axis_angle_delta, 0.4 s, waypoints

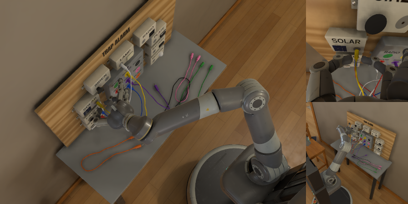R 710 358 255, 85 9 -53, 11 -99 0, 22, tips 0 -24 158, 30 125 156, 0 21 160, -30 123 159. Base. Camera 234 574 1490, 26 -28 -92, -70 -71 3

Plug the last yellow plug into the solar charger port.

position: -1.0 0.0 -0.9; rotation: 0.13 -0.99 0.05 8.1; gripper: 2.1; thumb: 0.0 0.1 0.0; index: 0.0 0.0 0.1; middle: 0.0 0.0 0.0; ring: 0.0 0.4 -0.4
base: 0.0 0.0 0.0
